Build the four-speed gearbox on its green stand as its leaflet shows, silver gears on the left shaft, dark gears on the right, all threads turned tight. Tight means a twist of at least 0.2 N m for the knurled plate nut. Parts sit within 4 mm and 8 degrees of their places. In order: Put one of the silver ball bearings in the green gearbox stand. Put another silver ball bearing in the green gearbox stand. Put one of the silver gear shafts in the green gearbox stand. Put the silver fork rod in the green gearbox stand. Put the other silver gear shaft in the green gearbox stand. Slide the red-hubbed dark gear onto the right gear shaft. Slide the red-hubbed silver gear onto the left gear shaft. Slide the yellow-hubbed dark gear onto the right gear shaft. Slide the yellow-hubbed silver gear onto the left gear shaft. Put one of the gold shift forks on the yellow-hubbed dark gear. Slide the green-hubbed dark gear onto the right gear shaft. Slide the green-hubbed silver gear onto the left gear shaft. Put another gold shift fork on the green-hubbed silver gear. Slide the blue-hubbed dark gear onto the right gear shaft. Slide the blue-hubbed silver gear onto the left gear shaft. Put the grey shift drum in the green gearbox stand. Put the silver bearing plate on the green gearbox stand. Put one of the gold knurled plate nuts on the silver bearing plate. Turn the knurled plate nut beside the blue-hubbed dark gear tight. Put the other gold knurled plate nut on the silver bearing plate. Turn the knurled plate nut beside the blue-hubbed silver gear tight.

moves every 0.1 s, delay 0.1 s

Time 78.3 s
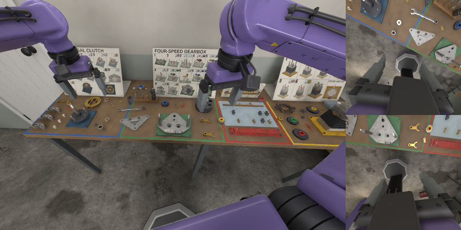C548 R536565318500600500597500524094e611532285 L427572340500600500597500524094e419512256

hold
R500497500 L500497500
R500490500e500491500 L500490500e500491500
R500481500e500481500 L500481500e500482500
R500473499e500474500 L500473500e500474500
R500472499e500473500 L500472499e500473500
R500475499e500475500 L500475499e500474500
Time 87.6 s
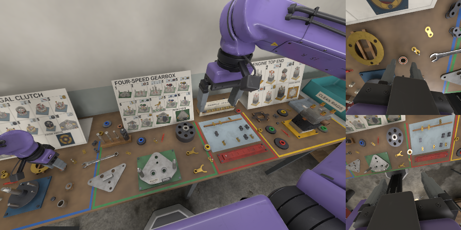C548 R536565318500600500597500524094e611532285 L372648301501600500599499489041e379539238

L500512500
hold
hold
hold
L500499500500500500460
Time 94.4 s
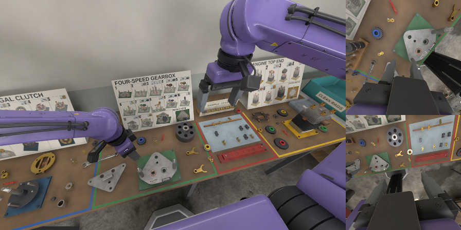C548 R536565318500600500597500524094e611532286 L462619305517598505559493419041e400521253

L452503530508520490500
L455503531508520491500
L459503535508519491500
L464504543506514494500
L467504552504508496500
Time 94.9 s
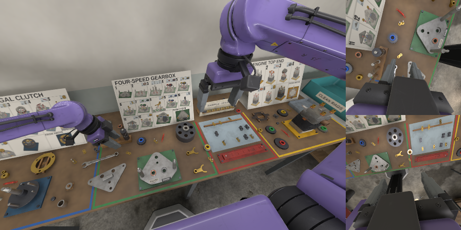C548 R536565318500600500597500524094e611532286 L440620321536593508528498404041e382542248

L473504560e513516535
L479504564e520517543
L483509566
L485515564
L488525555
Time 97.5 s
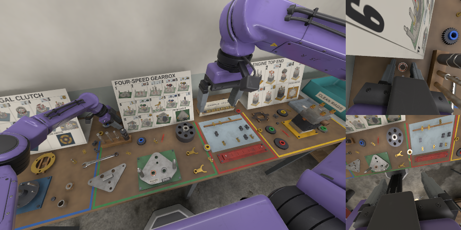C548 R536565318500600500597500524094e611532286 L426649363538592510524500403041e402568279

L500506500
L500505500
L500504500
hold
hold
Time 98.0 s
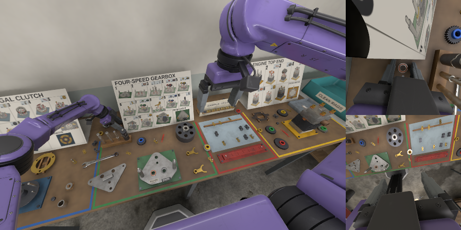C548 R536565318500600500597500524094e611532286 L426651363538592510524500403041e402569279

hold
L500500500500500500460
hold
hold
hold
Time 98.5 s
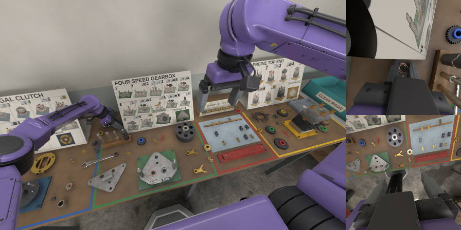C548 R536565318500600500597500524094e611532286 L426652363538592509524500403026e403570280

L500498500
L500488499
L500476499
L500459500e492479493
L500448499e491475491
L499441492
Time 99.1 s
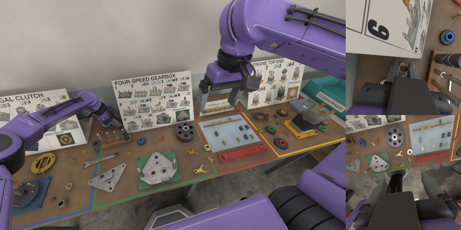C548 R536565318500600500597500524094e611532286 L426640363537592510524501403026e400563277

L498443481
L496453464
L494466449
L494480440
L494488439e466486448
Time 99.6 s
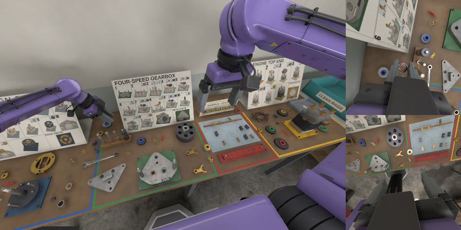C548 R536565318500600500597500524094e611532286 L424621347537592511524502403026e388548262

L496494450
L497497463
L499500480
L499501491
L500501498
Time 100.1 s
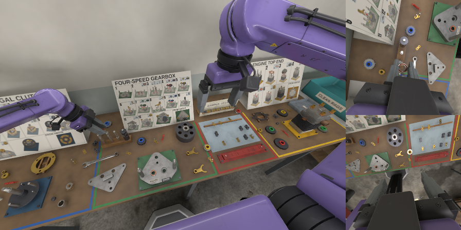C548 R536565318500600500597500524094e611532286 L422619332538592510524501403026e380547249

hold
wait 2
Le497506498
Le496511499
R501501500500500500460 L501500499e494514497
R508505501500500500460 L508501496500498500500e495509495
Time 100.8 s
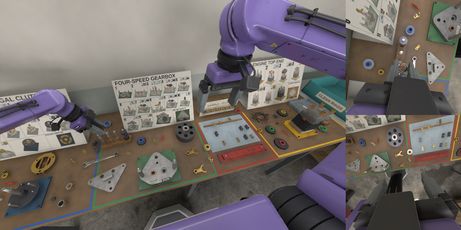C548 R536565318500600500597500524094e611532286 L422619332538592509524500403026e379548249

R519511502500500500460 L518503491500496500500
R534520504500500500479 L534505484500493500500
R546526506 L546507479500490500500
R554532507 L555508475500489500500
R557533507 L558510473500488500500
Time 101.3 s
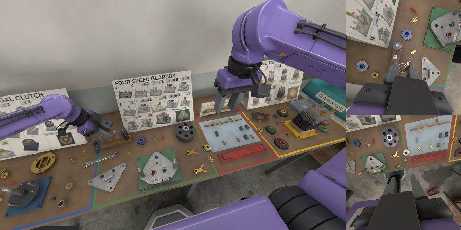C548 R548572319499600500597501524040e621544281 L435621327536592513533500406026e379548247

R558534507 L558510472500488499500e511484509
R558534507 L558510472500488499500e515482514
R557535508 L558509472500489499500e522478520
R557535508e512554473 L559509472500489500500e531472526
R558535508e508546470 L559509472500488500500e541467529
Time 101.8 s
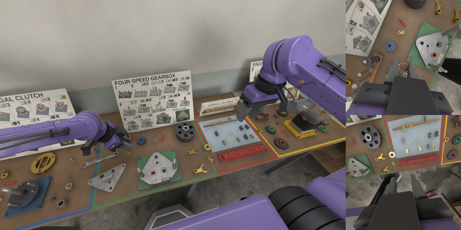C548 R573587322499600500597501524040e631570270 L460626315533592520549501413026e387538254

R559535507e506537467 L559510472500488500500e551465531
R559534507e504529467 L558512472500488499500e560466531
R559534507e502522469 L556516473500488499500e566473531
R559534508e501518471 L549524476500489499500e563488533
R559534508e500515475 L541531480500491499500
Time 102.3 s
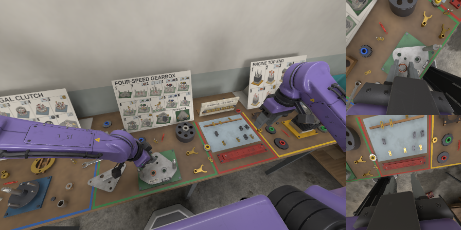C548 R599602326499600500597501524040e632583256 L485631303529592525564501424026e413525268

R559534508e498516481 L527533487
R558534508 L515529494500497499500
R557534508e496517491 L505518499
R557534507
R558534507
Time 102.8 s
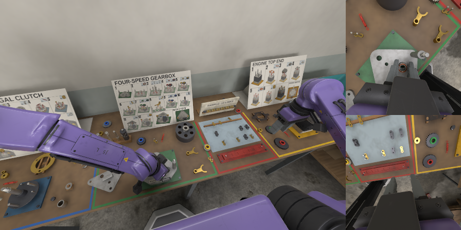C548 R622616329499600500597501524040e631589250 L495643298528592527569500428026e421531277

R559534507
R556535507e493518508
R550535507
R536532505
R521527503e499503502
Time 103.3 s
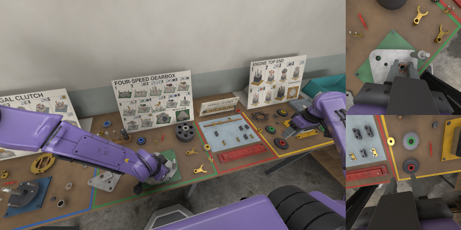C548 R648633332499600500597501524040e629597253 L495643298528592527570500428026e421532277

R509517501e501499498
hold
hold
hold
hold
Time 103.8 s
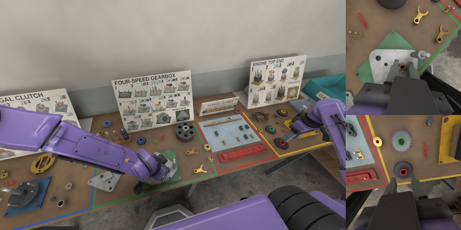C548 R651638332500600500597500524040e629596253 L495643298528592527570500428026e421532277

hold
L500501500
L499503500
L499504500
L500505500
L500505500
L500505500
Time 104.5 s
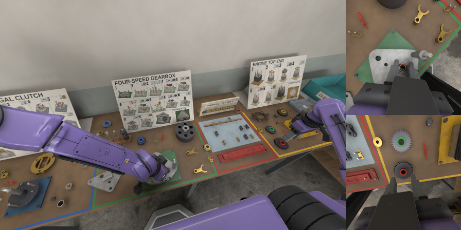C548 R651638332500600500597500524040e629596252 L494644298528592527569500428026e421533278

L500504500
L500504500
hold
L500504500
L500500500
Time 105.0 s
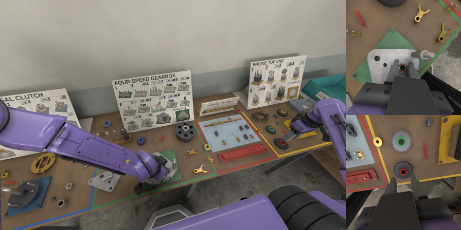C548 R652638332500600500597500524040e629596253 L495646298528592527570500428026e421534279

hold
hold
hold
hold
hold
R500509500 L500500500500500500510
